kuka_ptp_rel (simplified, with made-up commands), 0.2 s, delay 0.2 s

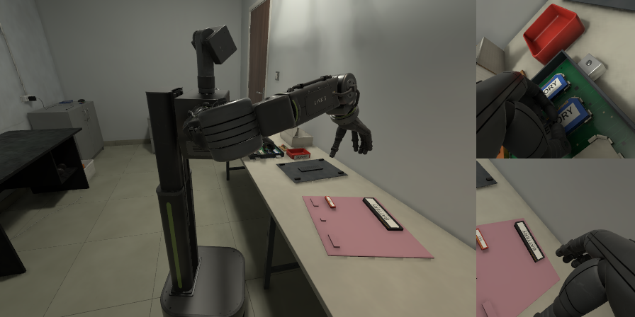R joints 132 70 -115 113 98 -63 18, 491 -264 340, 0 0 -100, 90 44 0, 81, tips 13 -10 103, 18 89 104, 3 90 105, -11 90 102, -24 88 86. L joints 89 102 -127 109 39 -25 55, 363 505 18, 0 0 -100, -97 -23 0, 0, tips 15 -29 89, 16 -47 89, 5 -36 62, -8 -34 55, -18 -33 50. Torso joints 726. Base. Camera 201 -850 572, -3 91 -41, 100 4 1

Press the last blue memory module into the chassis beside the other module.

R: PTP_REL {A1 -0.12, A2 -0.29, A3 -0.03, A4 -0.19, A5 0.00, A6 0.11, A7 0.06}
L: PTP_REL {A1 -1.60, A2 -1.24, A3 0.18, A4 -0.96, A5 -2.34, A6 1.00, A7 3.13}
L: GRIP(8.2)
L: SET_thumb({thumb_x 0.3, thumb_y 3.1, thumb_z 1.1})
L: SET_index({index_x -0.3, index_y -3.7, index_z 1.0})
